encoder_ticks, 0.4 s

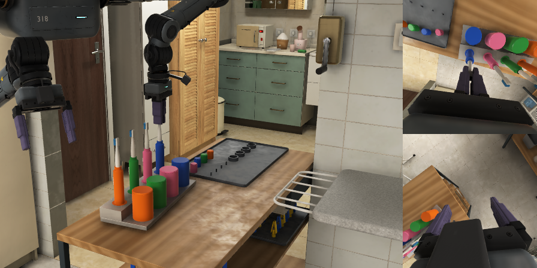R joints 7 10 -3 120 16 -101 -2, 507 -302 293, 44 -10 -89, -15 -99 3, 94. L joints 92 36 -116 124 -68 -12 18, 348 160 224, 0 0 -100, 39 -92 0, 10. Torso joints 758. Camera 1459 -793 619, -67 69 -29, 72 70 1
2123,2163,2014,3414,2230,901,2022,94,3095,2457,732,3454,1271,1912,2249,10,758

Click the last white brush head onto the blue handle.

2123,2164,2014,3415,2230,899,2022,94,3106,2463,741,3467,1260,1925,2258,0,758
